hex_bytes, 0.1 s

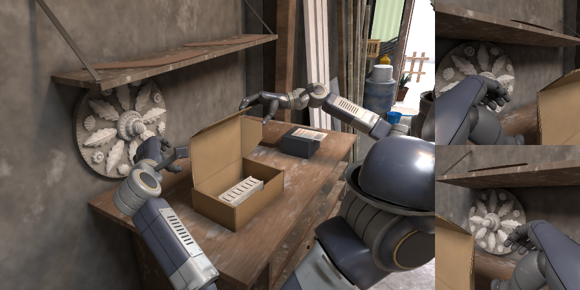R 89 362 969, -70 58 -42, -72 -57 39, 56, tips 15 11 124, 21 82 126, 4 82 125, -13 83 122, -28 85 109. L -137 362 714, 34 58 74, 47 57 -67, 56, tips 15 -11 125, 21 -82 125, 4 -82 125, -13 -83 122, -27 -85 109. Base. Camera 559, -2 42 91, 100 6 0

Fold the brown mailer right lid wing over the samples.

83E82086B80080080069C8008008008008008008008008008008008008008008008397E385F8008008006A0800800800800800800800800800800800800800800800800800800
